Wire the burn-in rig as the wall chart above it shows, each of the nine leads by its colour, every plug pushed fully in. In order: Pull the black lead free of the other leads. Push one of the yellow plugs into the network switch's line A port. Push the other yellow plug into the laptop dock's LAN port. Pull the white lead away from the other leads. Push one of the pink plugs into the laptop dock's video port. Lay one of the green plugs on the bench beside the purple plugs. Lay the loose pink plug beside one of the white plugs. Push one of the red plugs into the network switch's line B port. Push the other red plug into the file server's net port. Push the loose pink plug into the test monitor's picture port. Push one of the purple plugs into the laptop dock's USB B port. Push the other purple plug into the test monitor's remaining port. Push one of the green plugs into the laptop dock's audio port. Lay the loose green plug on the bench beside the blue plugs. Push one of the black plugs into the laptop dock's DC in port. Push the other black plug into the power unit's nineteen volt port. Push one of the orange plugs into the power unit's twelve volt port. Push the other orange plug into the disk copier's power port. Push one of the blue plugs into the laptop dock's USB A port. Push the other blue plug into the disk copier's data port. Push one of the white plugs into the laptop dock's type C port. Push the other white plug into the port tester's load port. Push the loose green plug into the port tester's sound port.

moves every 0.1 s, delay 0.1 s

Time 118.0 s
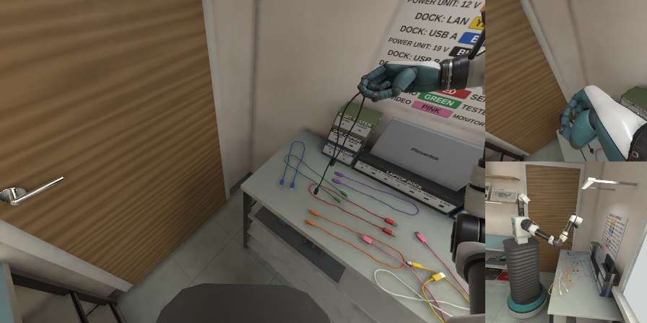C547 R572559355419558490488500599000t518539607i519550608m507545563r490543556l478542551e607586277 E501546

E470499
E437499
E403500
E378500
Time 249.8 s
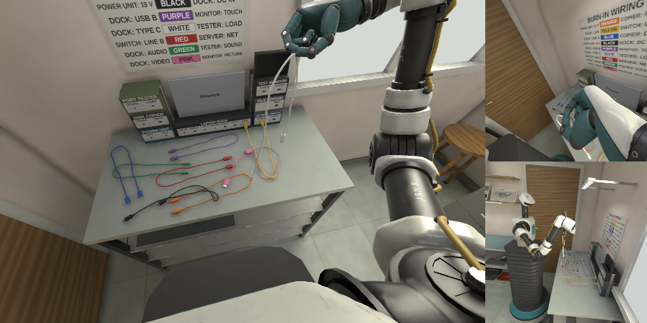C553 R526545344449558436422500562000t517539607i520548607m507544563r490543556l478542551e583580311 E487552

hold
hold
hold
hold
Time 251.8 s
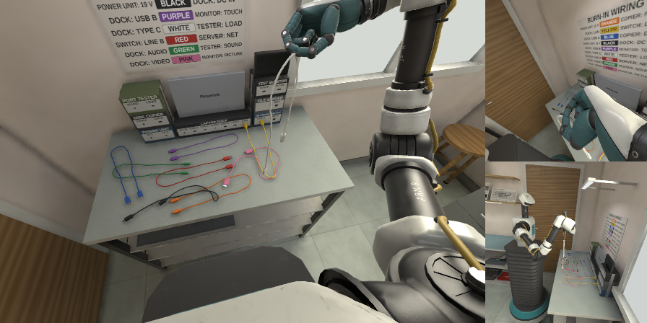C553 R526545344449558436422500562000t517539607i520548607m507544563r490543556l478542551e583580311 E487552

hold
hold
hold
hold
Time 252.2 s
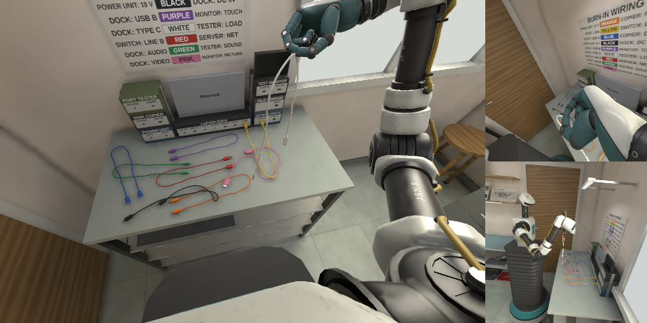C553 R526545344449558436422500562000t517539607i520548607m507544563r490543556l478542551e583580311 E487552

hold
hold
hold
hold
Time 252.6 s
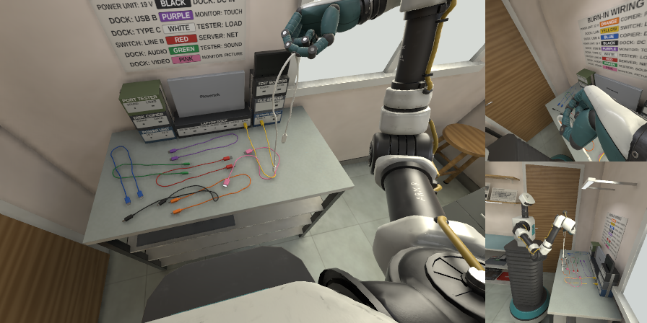C553 R526545344449558436422500562000t517539607i520548607m507544563r490543556l478542551e583580311 E487552

hold
hold
hold
hold
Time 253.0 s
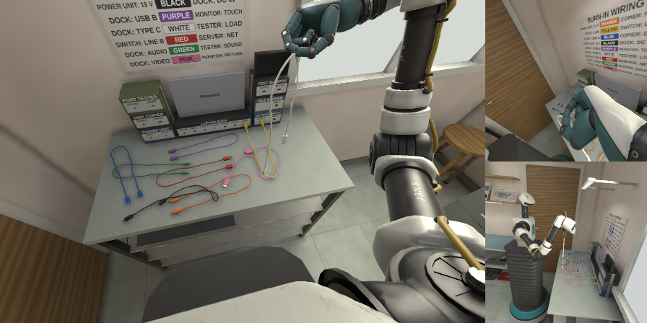C553 R526545344449558436422500562000t517539607i520548607m507544563r490543556l478542551e583580311 E487552

hold
hold
hold
hold
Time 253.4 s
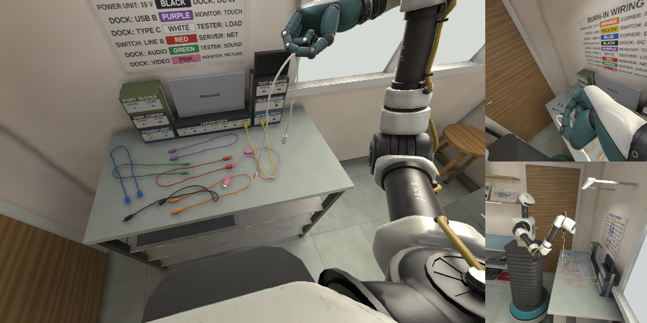C553 R526545344449558436422500562000t517539607i520548607m507544563r490543556l478542551e583580311 E487552

hold
hold
hold
hold
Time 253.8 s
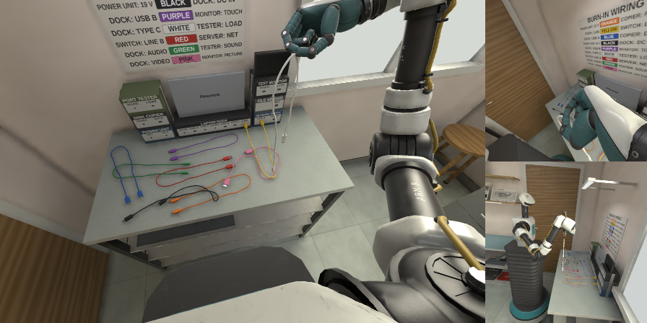C553 R526545344449558436422500562000t517539607i520548607m507544563r490543556l478542551e583580311 E487552

hold
hold
hold
hold
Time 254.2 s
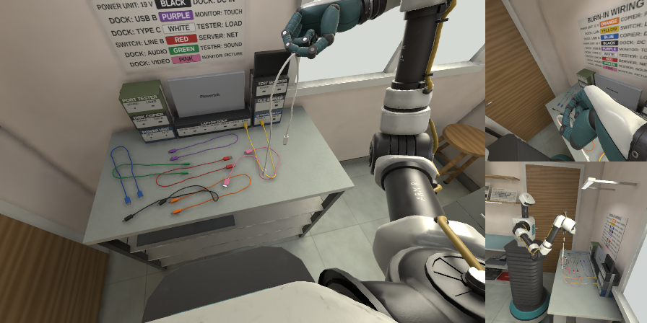C553 R526545344449558436422500562000t517539607i520548607m507544563r490543556l478542551e583580311 E487552

hold
hold
hold
hold
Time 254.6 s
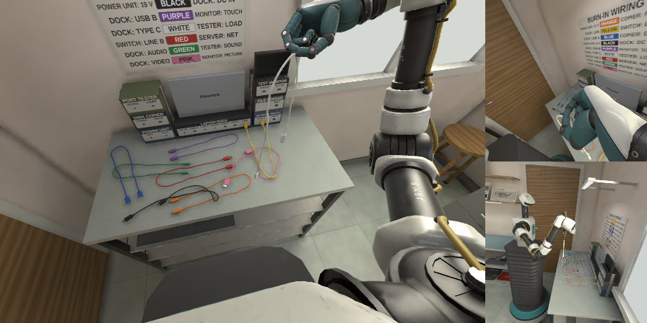C553 R526545344449558436422500562000t517539607i520548607m507544563r490543556l478542551e583580311 E487552

hold
hold
hold
hold
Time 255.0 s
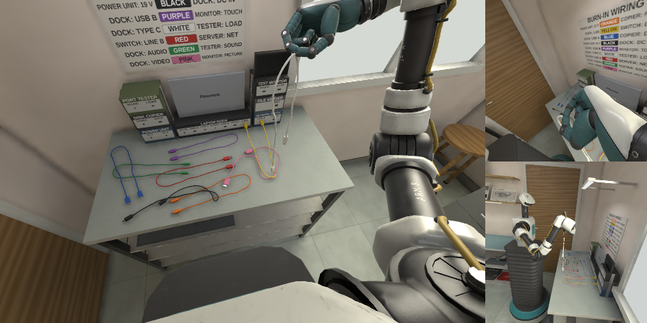C553 R526545344449558436422500562000t517539607i520548607m507544563r490543556l478542551e583580311 E487552

hold
R496503497
R493509495501501499500
R489516493502503498500
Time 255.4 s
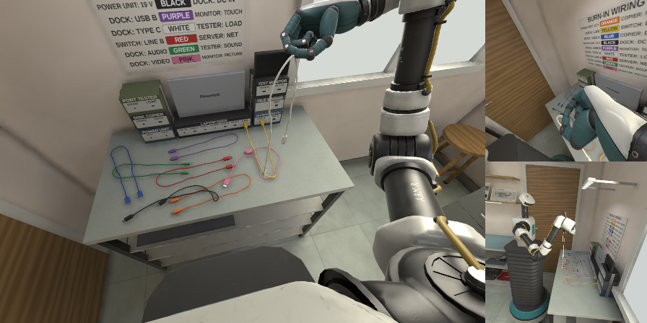C553 R525546343449558436422500562000t517539607i520548607m507544563r490543556l478542551e583581310 E487552

R487521491503503498500
R487528490503504498500
R491533491503504497500
R501536494503504497500
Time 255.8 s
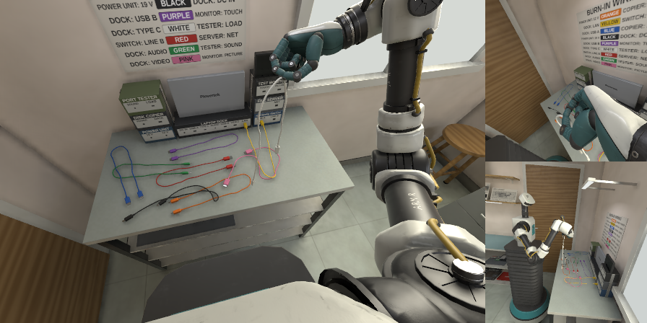C553 R520557340448562441425500566000t517539607i520548607m507544563r490543556l478542551e585587306 E487552

R511534498504504497500
R520531502504504497500
R525528504503503497500
R527526504503502497500
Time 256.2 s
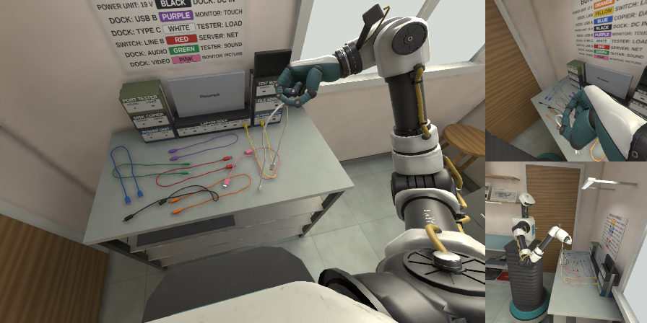C553 R526572341448567448429500570000t517539607i520548607m507544563r490543556l478542551e595592295 E487552

R527525505503502497500
R527526505503502497500
R527526505503502496500
R526527504503502496500
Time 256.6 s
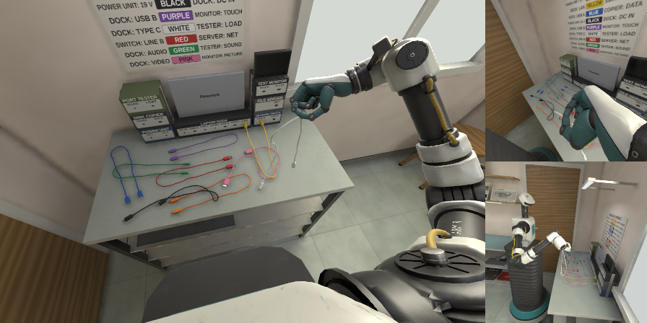C553 R538584343449572452431500572000t517539607i520548607m507544563r490543556l478542551e607587284 E487552

R526527504503502496500
R525528504503502496500
R524528504504502496500
R524529504504502496500
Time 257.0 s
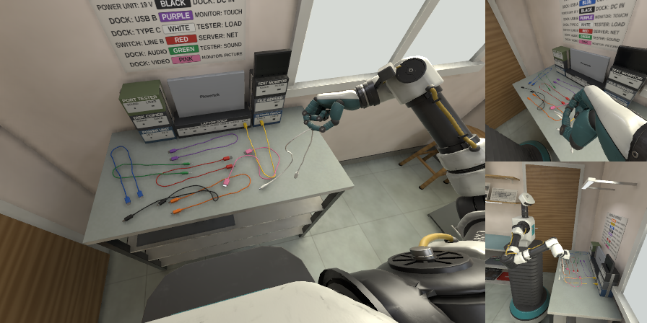C553 R550597346452576457433500574000t517539607i520548607m507544563r490543556l478542551e614581277 E487552

R524529504503501496500
R524529504503501496500
R523530504503502496500
R523530503503502496500
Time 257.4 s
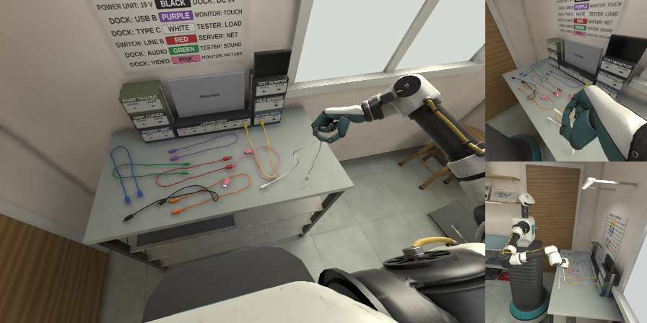C553 R560610348455581461435500576000t517539607i520548607m507544563r490543556l478542551e617578272 E487552

R523530504503501497500
R523530504503501497500
R521528504502501497500
R513517502
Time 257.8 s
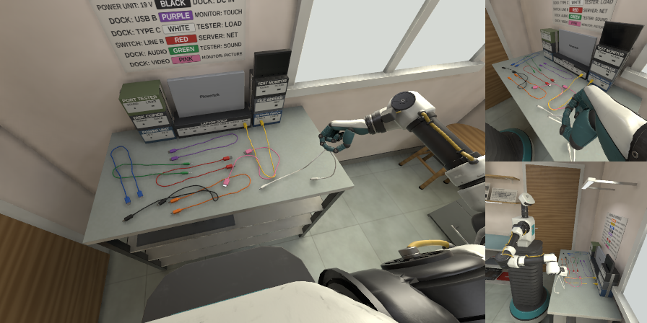C553 R571624350458584465436500577000t517539607i520548607m507544563r490543556l478542551e617581270 E487552

R504505500
hold
hold
hold
